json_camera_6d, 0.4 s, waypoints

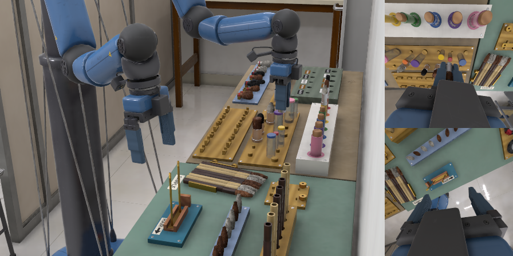R -80 41 1198, 12 94 33, -56 34 -76, 94. L 248 -66 1580, 2 92 39, -44 36 -82, 17. Base. Camera 704, -2 -92 -39
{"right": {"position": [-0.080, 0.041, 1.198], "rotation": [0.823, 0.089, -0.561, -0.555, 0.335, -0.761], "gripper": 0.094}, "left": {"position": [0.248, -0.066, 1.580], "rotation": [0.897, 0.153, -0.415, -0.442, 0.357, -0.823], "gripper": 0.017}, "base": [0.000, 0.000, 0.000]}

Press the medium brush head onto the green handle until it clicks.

{"right": {"position": [-0.081, 0.041, 1.198], "rotation": [0.823, 0.089, -0.561, -0.555, 0.335, -0.761], "gripper": 0.094}, "left": {"position": [0.335, -0.092, 1.620], "rotation": [0.897, 0.148, -0.417, -0.441, 0.361, -0.821], "gripper": 0.000}, "base": [0.000, 0.000, 0.000]}
